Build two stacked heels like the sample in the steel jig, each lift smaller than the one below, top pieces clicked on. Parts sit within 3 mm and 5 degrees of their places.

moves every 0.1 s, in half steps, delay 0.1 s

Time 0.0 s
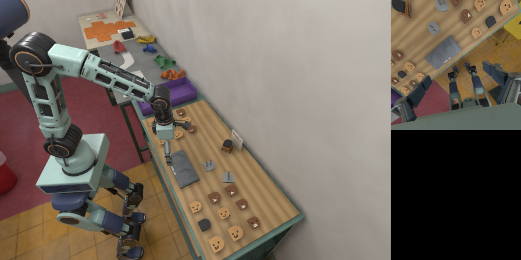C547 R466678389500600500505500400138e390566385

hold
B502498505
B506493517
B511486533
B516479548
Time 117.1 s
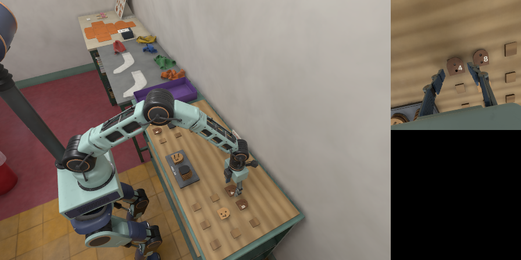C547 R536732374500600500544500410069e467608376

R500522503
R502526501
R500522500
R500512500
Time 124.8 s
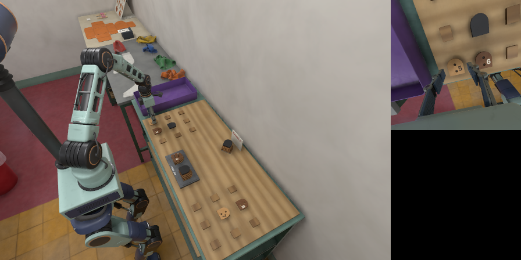C547 R421732498500600500545500411067e401600439

R500514500500502500500
R499526502
R499528502
R499522502
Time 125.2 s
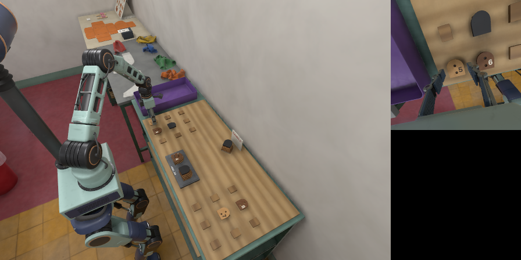C547 R421736499500600500544500410067e401603441

R500512500
hold
R498500499
R498500499500502500482
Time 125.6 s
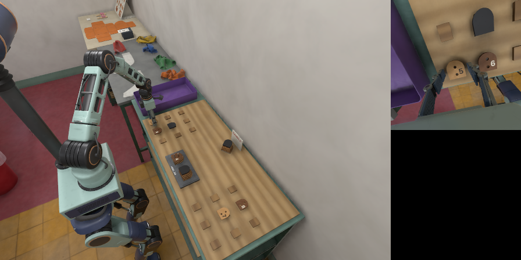C547 R421737499500600500544500410067e401604442

hold
hold
hold
hold
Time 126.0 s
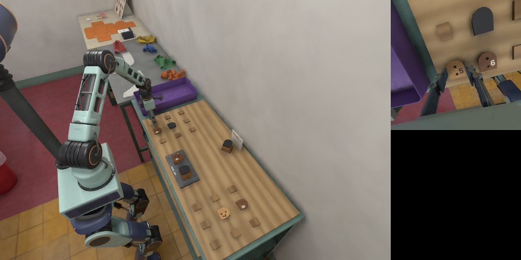C547 R421737498500600500544500410051e401604442

R500500500500500500496
hold
hold
R500498500
R501486498
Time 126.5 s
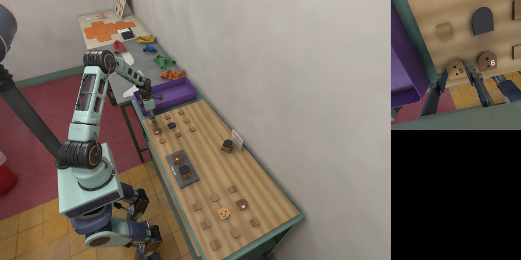C547 R421737498500600500544500410050e401604441

R505472494
R519460469
R537454442
R550462422
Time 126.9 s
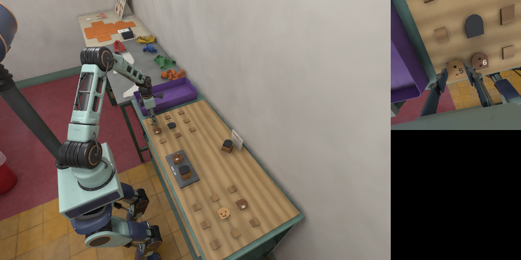C547 R425729492501600501544500410050e403596435

R555472413499500502500
R557478411
R557478411
R555480410
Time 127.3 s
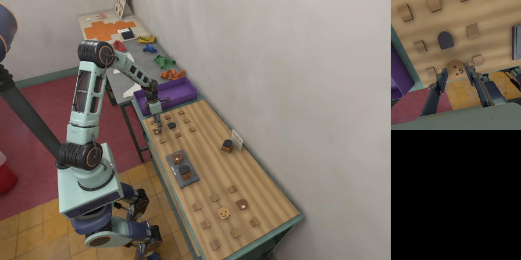C547 R438724472500600501544501410050e410586423

R555480410
R556482408
R558486410
R559492408
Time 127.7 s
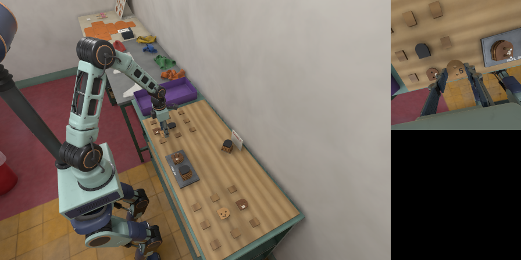C547 R451720452500600501544501410050e416580412

R558494407
R555496410
R553498416
R545502428
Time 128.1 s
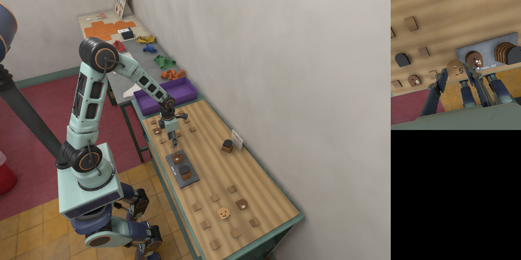C547 R463719432500600501544501410050e423577402

R536500444500498500490
R523500464
R514500478
R506500490
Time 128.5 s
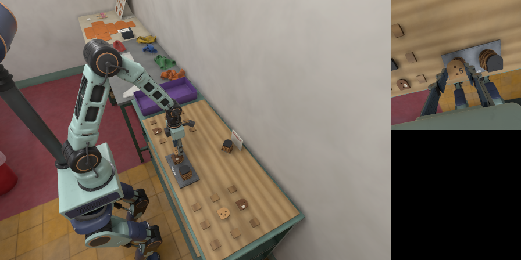C547 R469719423500600501545501410050e427577398

hold
hold
hold
hold
hold
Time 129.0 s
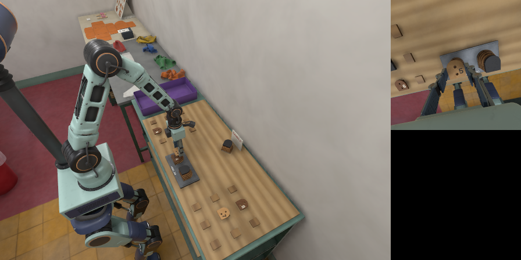C547 R469719423500600501545500410050e427577398

R490506496
R481510491
R484512491498502499500
R491512495
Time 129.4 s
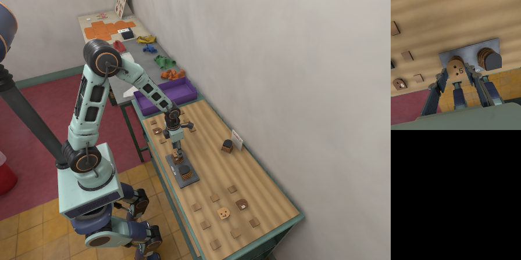C547 R467721421500600500544500410050e426577398

R497512500
R500514500
R500524500
R500532500
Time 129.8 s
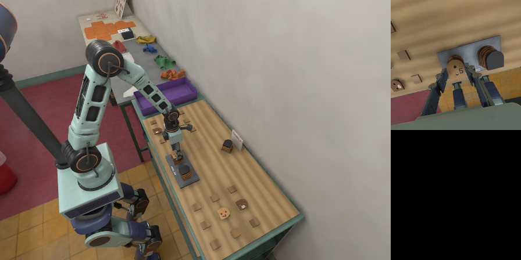C547 R466725421500600500544500410050e428579400

R500528500
R500520500500500500512
R500510500
hold
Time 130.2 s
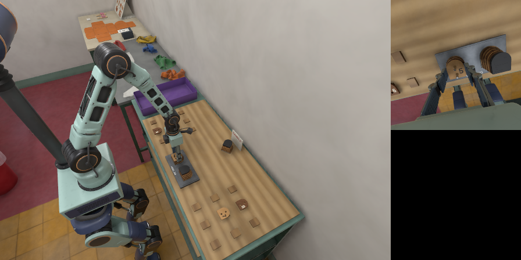C547 R466730422500600500544500410057e432582402

hold
R501498498500500500503
R501486498
R497470503
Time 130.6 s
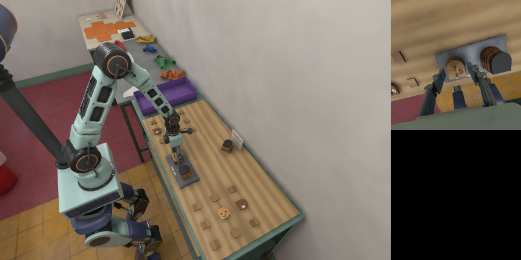C547 R466728421500600500544500410065e431581401

R485456524
R471450549
R458464572
R449486586500498500500
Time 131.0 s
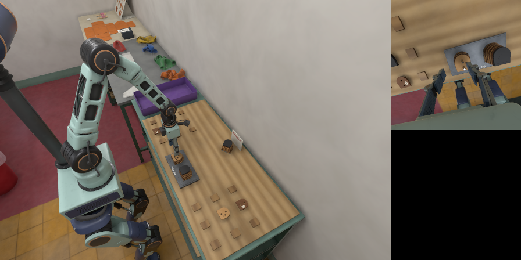C547 R460719431500600500544500410065e421576402

R445498593
R444500592
R445500590
R444502592
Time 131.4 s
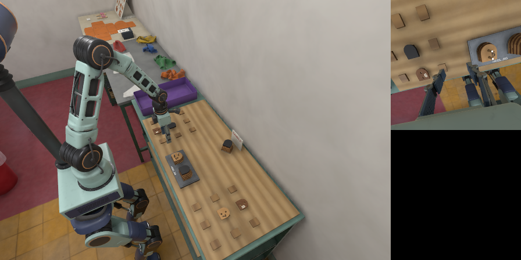C547 R448719451501600499545499410065e414578411

R444502594
R444504592e469522547
R449518586e474528551
R455536572e484536552
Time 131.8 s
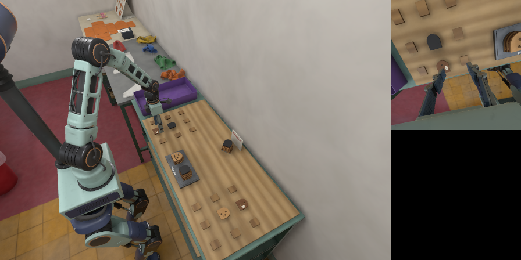C547 R435720471500600499545499410065e408584422

R471548549e495538546
R486550525
R494540510
R499526504
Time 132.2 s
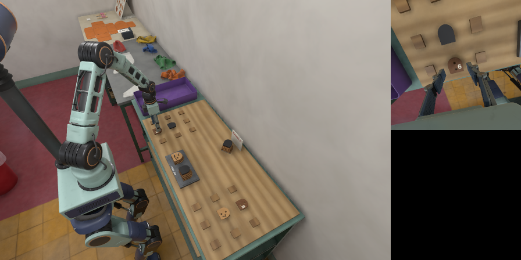C547 R431731478500600499545499410065e407591431

R502512501
hold
hold
R500512497
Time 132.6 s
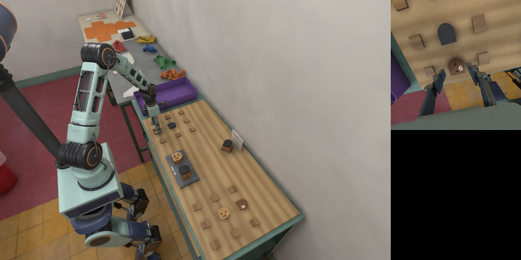C547 R431732479500600500545500410065e407592431

R501524498
R500526500
R500520500
hold
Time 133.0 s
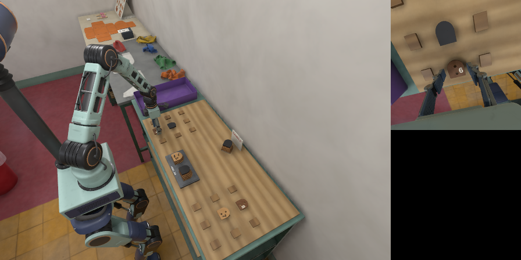C547 R431737478500600500545500410065e409595434

hold
R500500500
R500500500500502500482
hold
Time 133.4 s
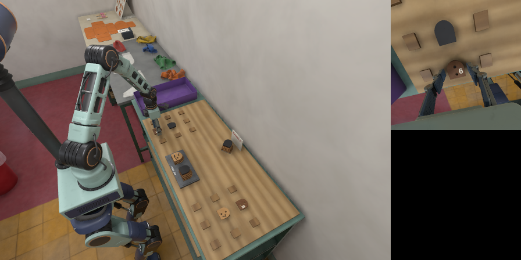C547 R431738478500600500544500410064e409595434

hold
hold
R500500500500500500496
hold
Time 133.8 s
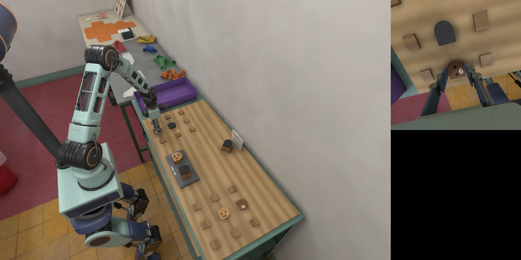C547 R431737478500600500544500410048e409595434

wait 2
R500494500
R500482500
R508468488
R522456466
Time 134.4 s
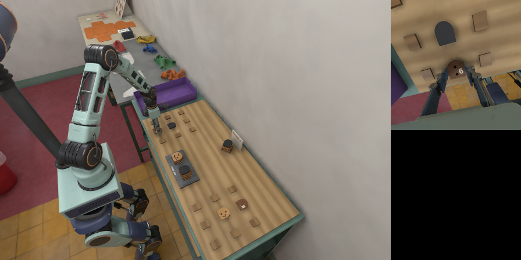C547 R431735478500600500544500410048e408593431

R537454445
R548464430
R553472424
R553474421
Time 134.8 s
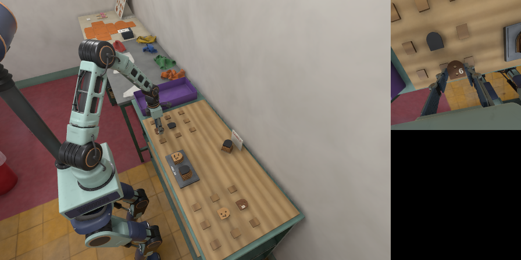C547 R440726465500600501544500410048e413584420

R554476420
R554480420
R556484418
R556486418
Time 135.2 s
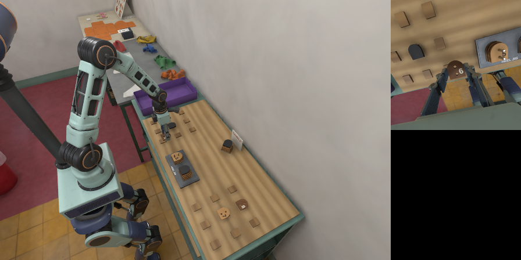C547 R452721448500600501544500410048e419579409

R554490423
R550496427
R544500435
R535500448
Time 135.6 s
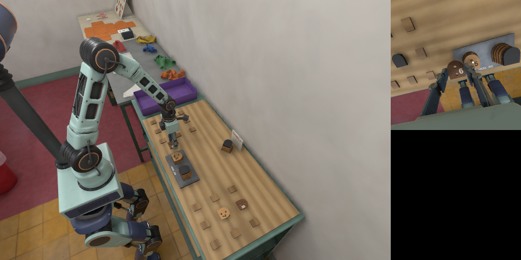C547 R464719431500600500544500410048e424577401

R526500461500500500490
R517500475
R508500488
R503500497498500499500
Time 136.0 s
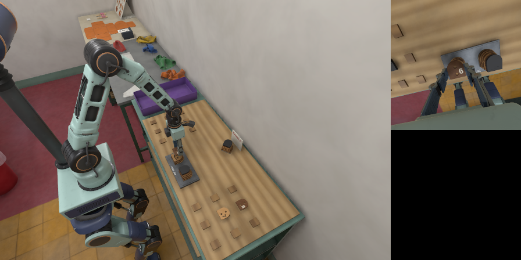C547 R469719423500600501544501410048e427577398

hold
R500500500
hold
hold
hold
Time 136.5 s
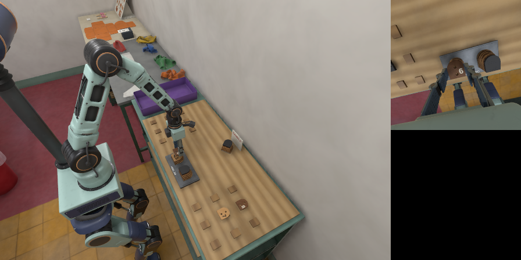C547 R469719423500600500544500410048e427577398

R490504496
R481508491
R485510492500498500500
R491512495
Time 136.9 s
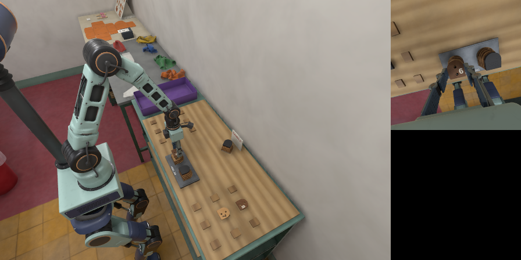C547 R467721422500600500544500410048e426577398

R497514497
R498514499
R500518500
R500524500
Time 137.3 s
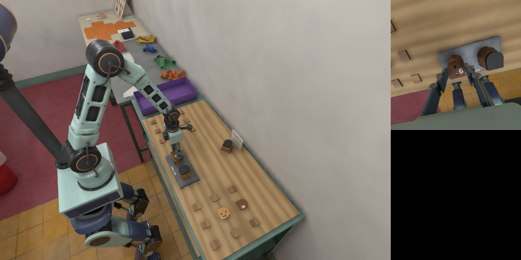C547 R466724421500600500545500411048e428578399

R500522500
R500518500500500500512
hold
hold
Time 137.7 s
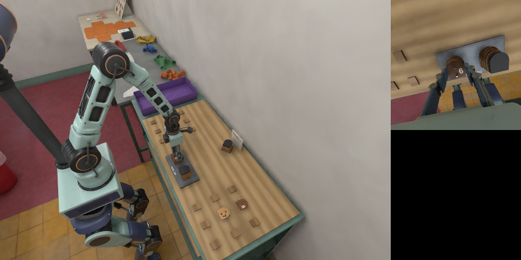C547 R466728421500600500545500411058e431581401

hold
R500498500500500500503
R500486500
R505472494
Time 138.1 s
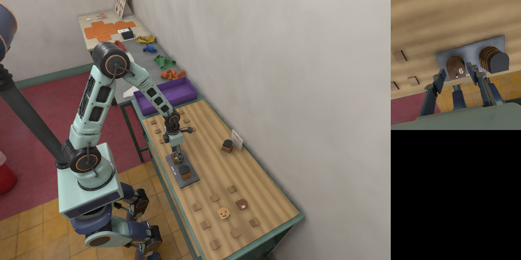C547 R466727421500600500545500411063e430580400

R519460472
R538454448
R552466431
R561482421
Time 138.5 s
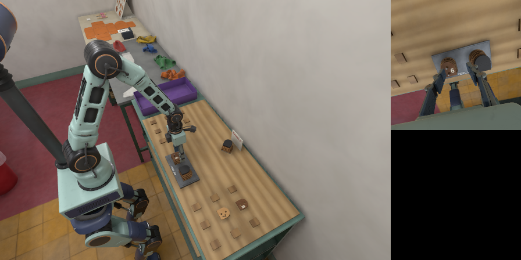C547 R474718411500600500545500411063e429576392

R564494415
R564498415
R564500415
R565500416
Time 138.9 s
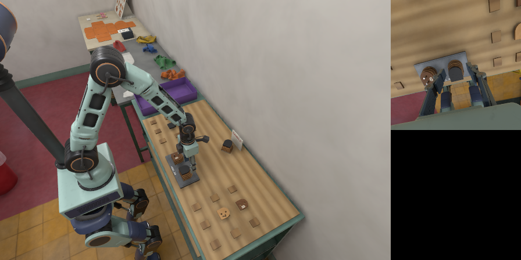C547 R488717393500600500545500411063e436577383

R565500414
R565500414e535520469
R563502417e535522469
R564502418e536526465
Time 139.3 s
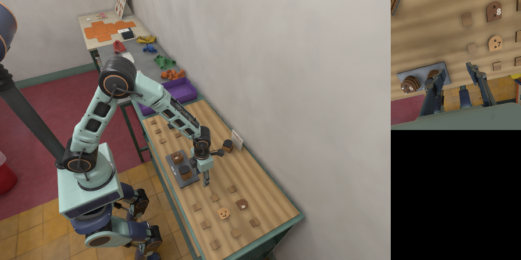C547 R503717374499600500545500411063e444582375

R564510415e541532462
R563522417e547540461
R559536424e549546463
R550544434e546550466
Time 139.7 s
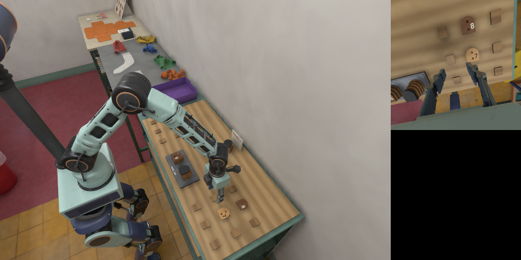C547 R517722356499600500545500411063e455591366

R536546449e539546473
R527544463e531540480
R520532477500500497500e520528486
R511518488e511516494
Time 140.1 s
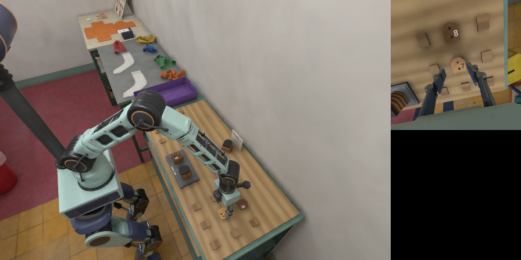C547 R523731347499600500545500411063e462600361

R504508495
hold
hold
hold
R500512500500502500500
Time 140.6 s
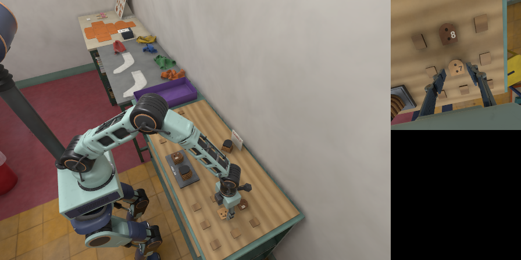C547 R524732346500600500545500411063e463601361

R498524499
R498528499
R500522500
R502512501
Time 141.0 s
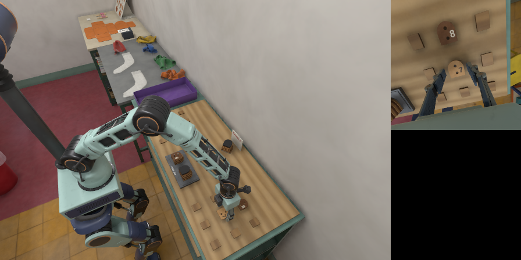C547 R524736346500600500544500410063e465604361

hold
R500500500
R500500500500500500482
hold
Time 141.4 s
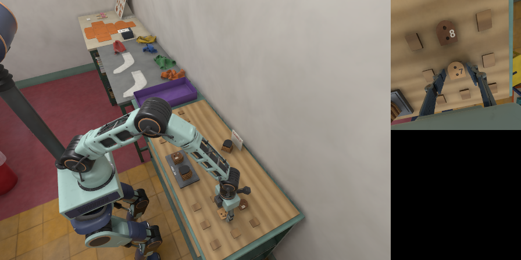C547 R524738346500600500544500410063e465604361

hold
hold
R500498500500500500496
R500486500
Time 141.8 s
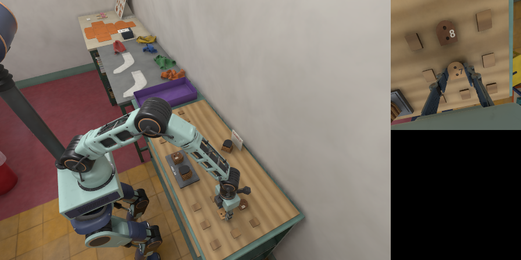C547 R524737346500600500544500410046e465604361

R496472505
R482458524
R466454548
R453460568
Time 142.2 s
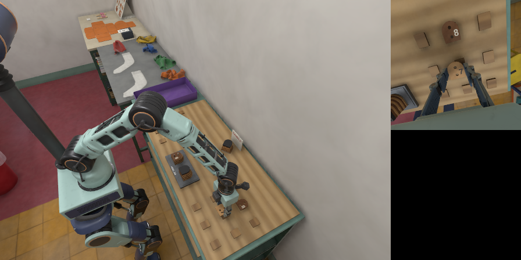C547 R520729352501600500544500410046e459597364

R446472577
R443478580
R443478583
R442478585
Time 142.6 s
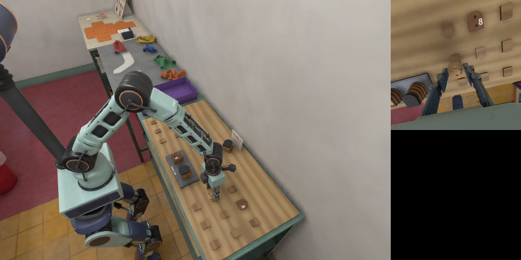C547 R507724369501600500544499410046e450587374

R440478583
R442480582
R443484583
R442488585
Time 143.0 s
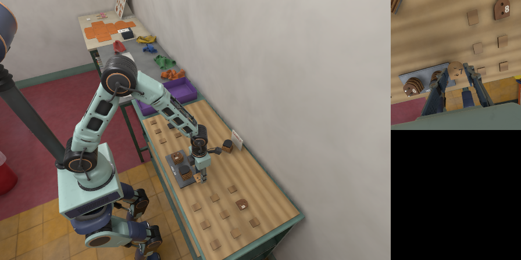C547 R494719388501600500544499410046e440580382

R440490586
R440492586
R443496583
R444498579
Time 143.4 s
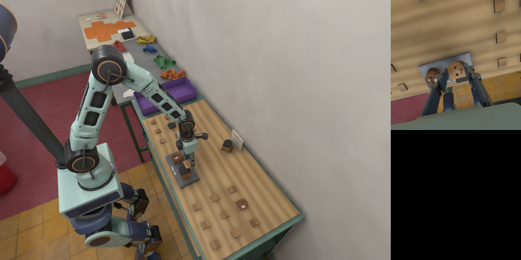C547 R481718407501600500544500410046e432577391

R448500574
R457502564
R466506548502500501490
R479506530
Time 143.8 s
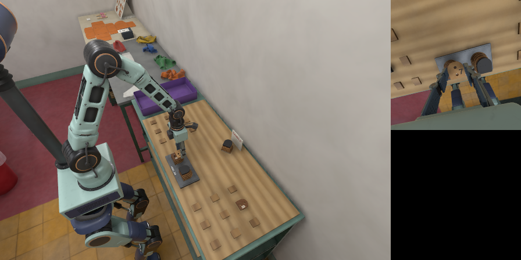C547 R471718421500600500544500410046e427577397

R488506516500500500500
R495504509
hold
hold
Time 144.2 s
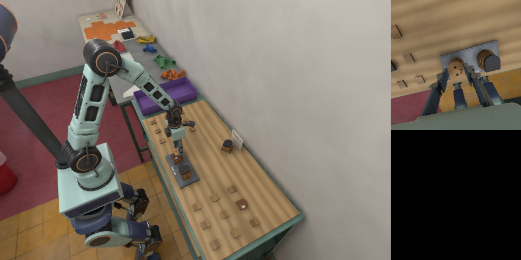C547 R469719423500600500544500410046e426577398

hold
hold
hold
R491506495
R482510490
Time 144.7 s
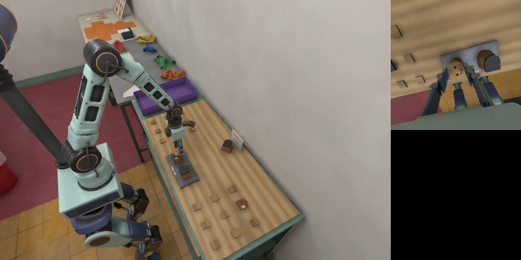C547 R469720423500600500544500410046e426577398

R485512492
R493512496
R496514499
R500516500
